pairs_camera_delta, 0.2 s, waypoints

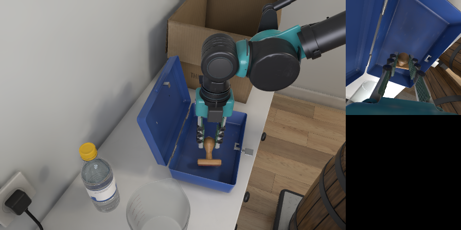R 96 68 726, 1 72 70, 100 1 -3, 29. Camera 1436, -1 -69 -72

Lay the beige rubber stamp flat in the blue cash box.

position x=+0 y=+9 z=+5 rotation rx=-13.5 ry=-0.4 rz=+0.6 grip=-29
